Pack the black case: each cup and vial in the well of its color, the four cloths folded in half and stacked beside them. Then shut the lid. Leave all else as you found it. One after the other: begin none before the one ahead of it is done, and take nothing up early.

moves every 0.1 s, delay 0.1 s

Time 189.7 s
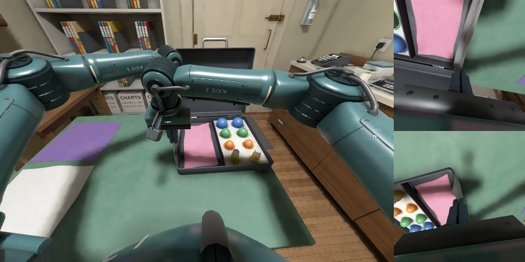C541 R480578328499598521400500493002e555528305 L478578373498598521400500494002e421524313 E506540

R514510501 L513509501
R513509501 L513509501
R513509501 L513510501
R513509501 L513509501
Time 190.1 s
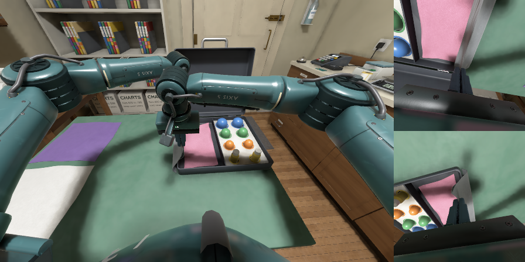C541 R487582329499598521400500493002e562531305 L484583373498598521400500494002e427527315 E506540

R513509501 L513509501
R513509501 L513509501
R514509501 L513509501
R513509501 L513509501
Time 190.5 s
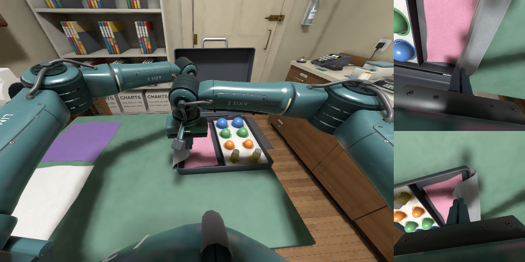C541 R492586329499598521400500493002e568533304 L489587374498598521400500494002e432529316 E506540

R513509500 L513509501
R513509501 L513509501
R514509501 L513509501
R514509501 L513509501
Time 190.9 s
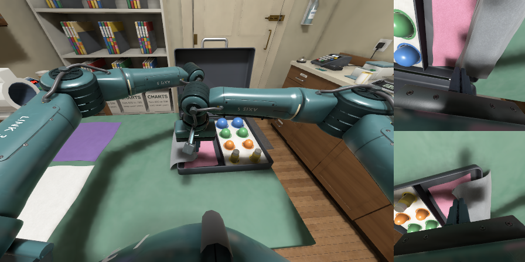C541 R498590329499598520400500493002e573535304 L495590374498598521400500494002e437531317 E506540

R513509501 L513509501
R513509501 L513509500
R513510501 L514510500
R513510501 L514509501
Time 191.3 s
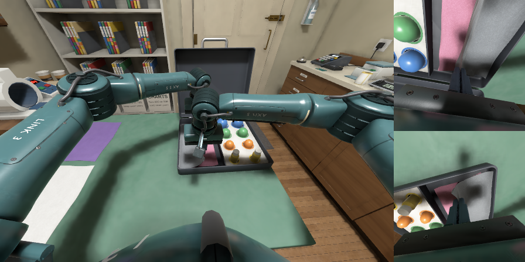C541 R503594330499598520400500493002e577537303 L500594374498598521400500493002e441533317 E506540

R513509501 L514509501
R513509501 L513509501
R513509500 L512509501
R512508501 L512508501
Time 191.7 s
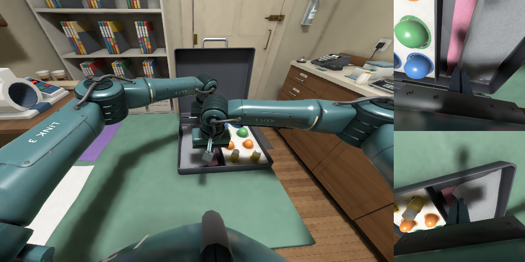C541 R509598330499598520400500493002e583540301 L506598375498598521400500494002e449536317 E506540

R510507501 L510508501
R508506500 L508506500
R506504500 L506504500500500499500
L504503501
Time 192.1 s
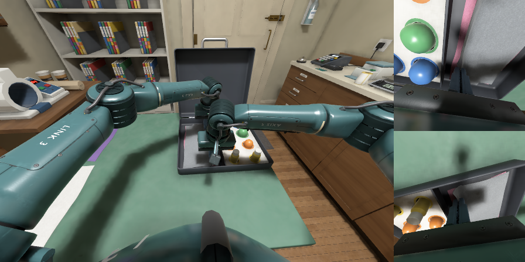C541 R513601330499598520400500493002e587541299 L510600375498598521400500493002e453538317 E506540

R501501500
hold
hold
R497497500 L497498500
R493492500 L493494500
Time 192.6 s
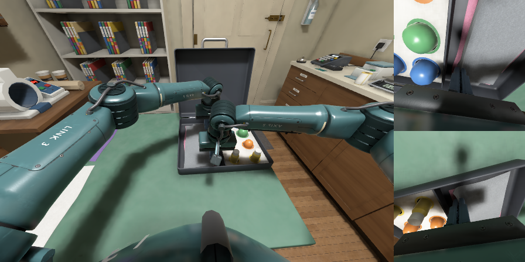C541 R513601330499598520400500493002e586541299 L510601375499598521400500493002e453538317 E506540

R490488500 L489490500
R488486499 L487486499500499500500
R486484499501500501500 L486484499
R485484499 L486484499
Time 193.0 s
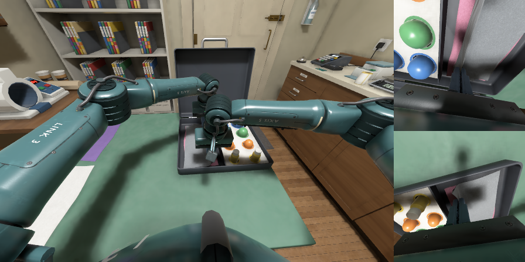C541 R509596330499598520400500493002e582538301 L505596375499598521400500493002e447534317 E506540

R486485499 L486485499
R486485499 L486485499
R486484499 L486484499
R487484499 L486484499
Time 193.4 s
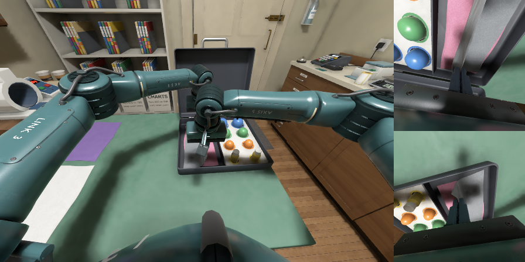C541 R503589330498598521400500493002e577535302 L499589374499598521400500493002e440531317 E506540

R487484499 L487484499
R487484499 L487484499
R486484499 L487485499
R486484499 L487484500
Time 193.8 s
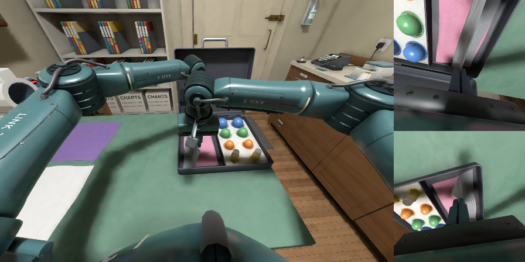C541 R497582329498598521400500493002e571531303 L494582374499598521400500493002e435527316 E506540

R487484499 L487484499
R487484499 L486484499
R487484499 L486484500
R487485499 L487485499
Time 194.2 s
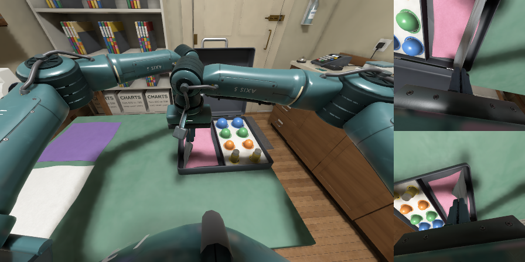C541 R491575329498598521400500493002e566527304 L488575374499598521400500493002e430524315 E506540

R487484499 L487484499
R487484499 L487484499
R486485499 L487485499
R486486499 L486487499e491489495
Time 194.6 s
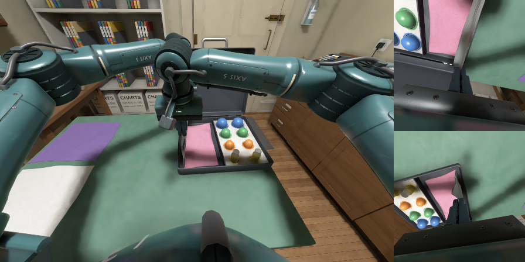C541 R486568329498598521400500493002e560523304 L482569373499598521400500493002e426521313 E506540

R484489499 L484490499e489492495
R483493499 L483493499
R483497499 L483497500
R485499499 L485499499
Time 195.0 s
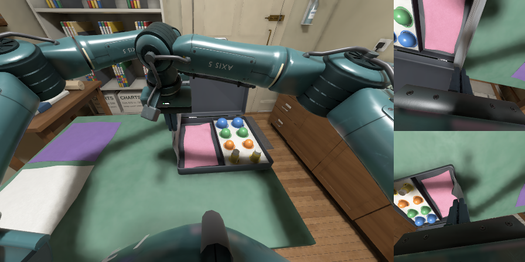C541 R479564328498598521400500493002e552521303 L476565373499598521400500493002e420519311 E506540

R488500499 L488499499
R491500499 L491499500
R495500499 L495500500
hold
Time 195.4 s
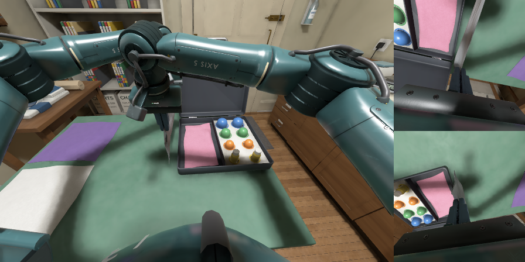C541 R474564328498598521400500493002e548521303 L471564372499598521400500493002e417519310 E506540

R500500500
hold
hold
hold
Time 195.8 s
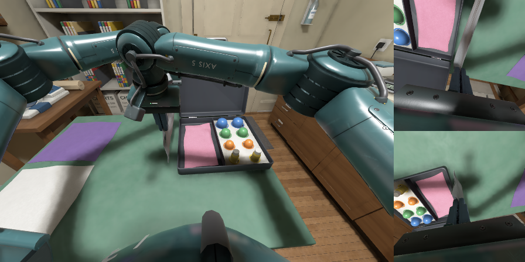C541 R474564328498598521400500493002e548521303 L471564372499598521400500493002e417519310 E506540

hold
hold
hold
hold
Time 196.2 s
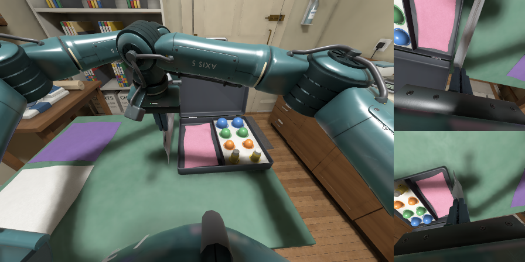C541 R474564328498598521400500493002e548521303 L471564372499598521400500493002e417519310 E506540

R500503500 L500503500
R500507500 L500507500
R501512500 L500512500
R501514500499500500500 L501514500
R501514500 L501515501
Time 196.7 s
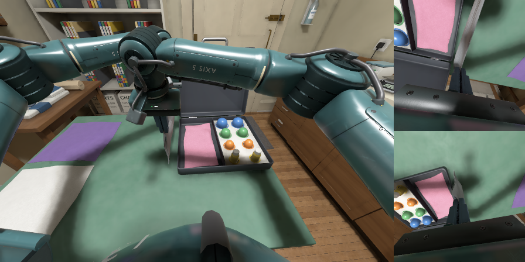C541 R474567328498598521400500493002e549522303 L471567372499598521400500493002e417520310 E506540

R501514500 L501514501
R502514500 L502514500500501501500
R504514500 L504513500
R506512500 L506511501
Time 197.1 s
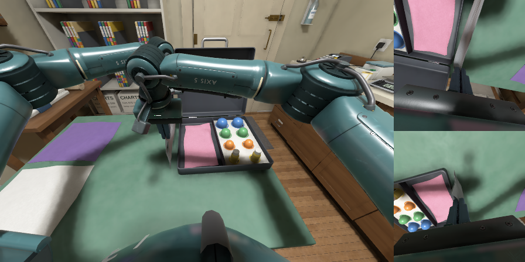C541 R475574328498598521400500493002e550526304 L472574372498598520400499493002e417523311 E506540

R508511500 L508510501
R510510501 L510510501
R511509501 L511510501
R511509501 L512509501
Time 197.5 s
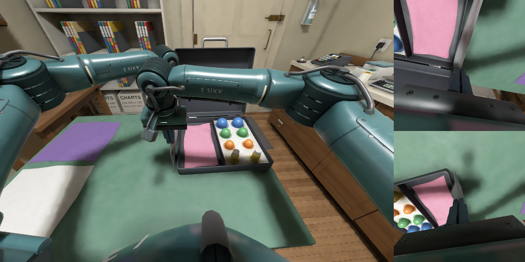C541 R478578328498598521400500493002e555529305 L475579373498598520400499494002e420525313 E506540

R511509500 L512509501
R512509500 L511509501
R512509501 L511509501
R511509501 L511509501
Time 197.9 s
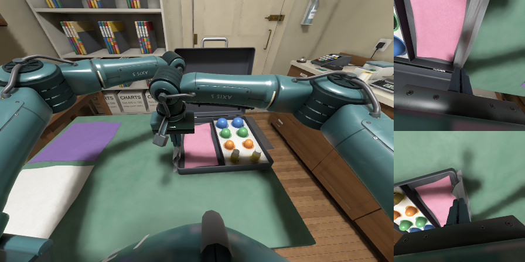C541 R483582328498598521400500493002e560531305 L480582373498598520400499493002e424527314 E506540

R511509501 L511509501
R511510500 L511510500
R511510500 L511510500
R510510501 L510510501
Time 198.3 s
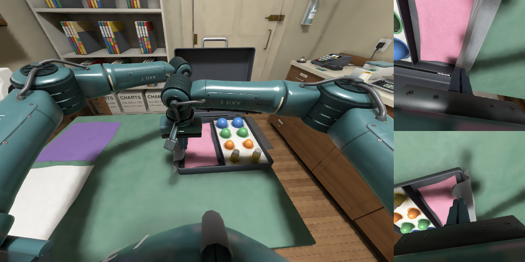C541 R488586329498598520400499493002e564533305 L485587373498598520400499493002e428529315 E506540

R510511501 L510511501
R510511501 L509511501
R509511500 L510511501
R510511501 L510510501
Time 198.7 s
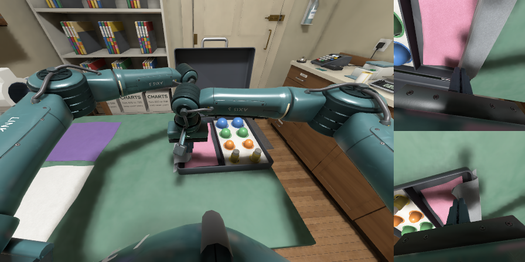C541 R492591329498598520400499493002e568535304 L489591374498598521400499494002e432532316 E506540

R510511501 L510511500
R510510500 L510510500
R511509500 L511509501500500499500
R512507501 L513507501
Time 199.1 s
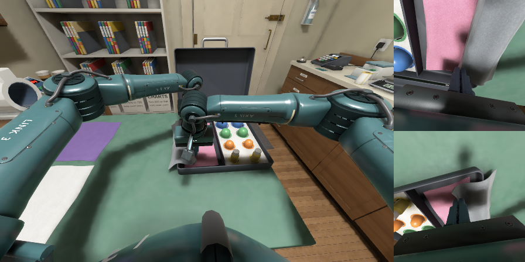C541 R496596329498598520400499493002e572537304 L493596374498598521400499493002e436534317 E506540

R513506501 L513507501
R513506501 L513505501
R514505501 L513504501
R514503501 L514503501
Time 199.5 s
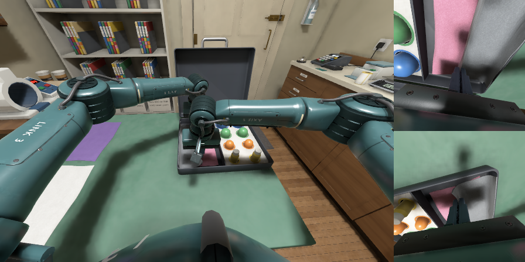C541 R502598330498598520400499493002e578539302 L499598374499598521400500493002e442536317 E506540

R514502501 L514503501
R515502501 L515502501
R514502501 L515502501
R513501501 L513501501
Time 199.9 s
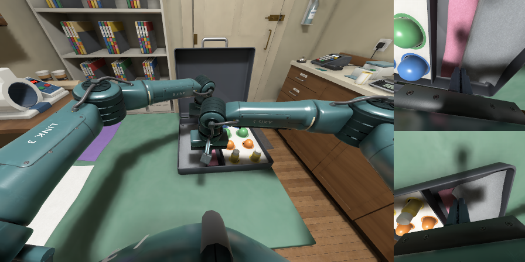C541 R508599330498598520400500493002e583539301 L505599375499598521400500494002e449537317 E506540

R511501501 L511501501
R509501501 L509501500
R507501500 L506501500
hold
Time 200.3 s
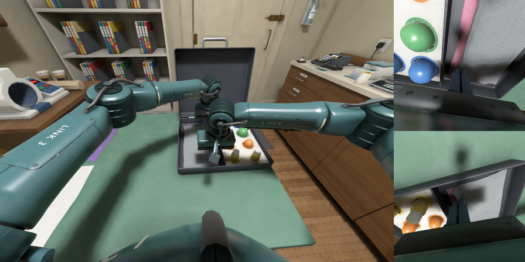C541 R513600330498598520400500493002e587539299 L510600375499598521400500494002e453538317 E506540

L501500501
hold
hold
hold
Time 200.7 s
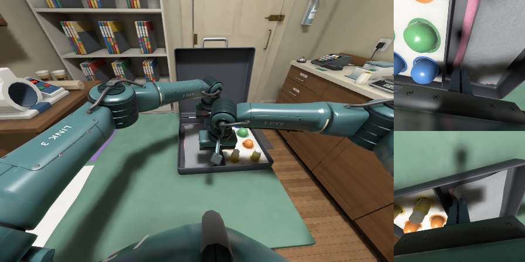C541 R513600330498598520400500493002e587539299 L510600375499598521400500494002e453538317 E506540

hold
hold
R499500500
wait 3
L500502500
L500503500500500500512
L499502500
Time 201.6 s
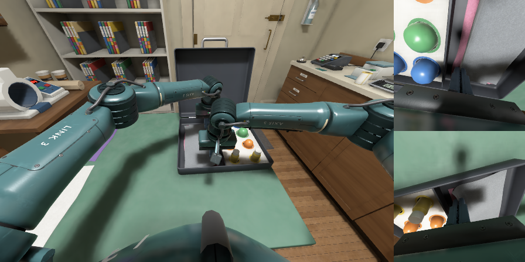C541 R513600330498598520400500493002e587539299 L510600375499598521400500494002e453538317 E506540

L498501500500500500523
L497500500
hold
L499500500
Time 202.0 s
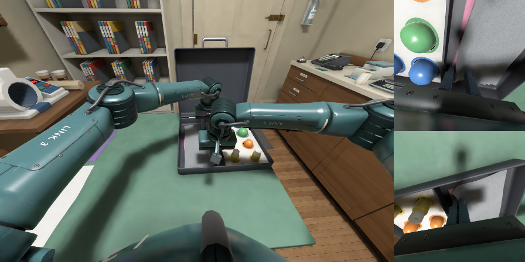C541 R513600330498598520400500493002e587539299 L509600375499598521400500494026e452538317 E506540

hold
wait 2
L500501500
hold
L500502500
